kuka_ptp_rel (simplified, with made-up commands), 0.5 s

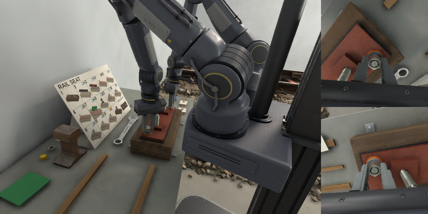R joints -31 57 -36 118 35 17 139, 389 -166 115, 1 0 -100, -27 96 0, 23. L joints 1 52 14 125 -80 31 -123, 337 114 115, 0 0 -100, 50 86 0, 23. Torso joints 582. Base. Camera -42 660 514, 47 -78 -42, -84 -54 8

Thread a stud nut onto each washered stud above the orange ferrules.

R: PTP_REL {A1 3.71, A2 -1.80, A3 4.59, A4 -0.26, A5 -15.10, A6 -1.55, A7 -22.06}
R: GRIP(38.1)
L: PTP_REL {A1 -3.97, A2 -0.44, A3 -4.29, A4 -0.25, A5 2.78, A6 -3.05, A7 34.19}
L: GRIP(38.1)
